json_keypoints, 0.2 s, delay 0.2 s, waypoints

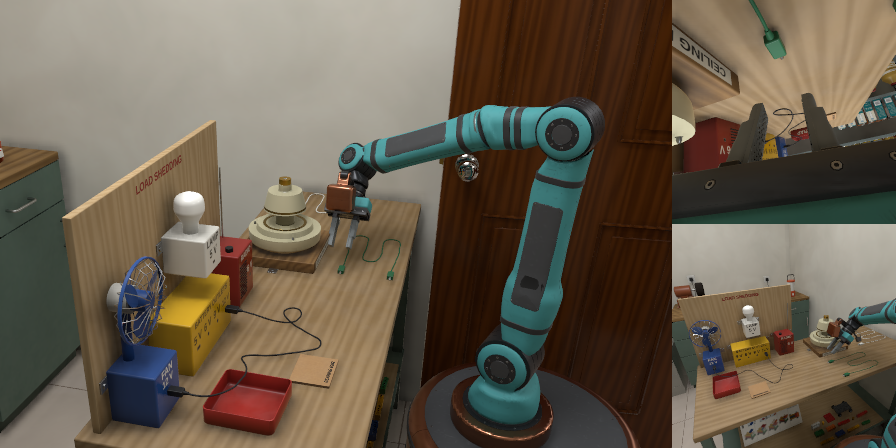R 510 -30 81, 6 67 -74, -99 13 4, 36. Camera 241 1446 792, 17 -90 -40, -98 -20 3
{"arm": {"points": [503.0, -110.3, 170.0, 537.4, -33.8, 79.8, 482.2, -26.6, 82.1]}}

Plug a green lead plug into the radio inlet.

{"arm": {"points": [506.8, -134.2, 148.2, 533.3, -47.4, 65.0, 477.6, -48.2, 65.0]}}
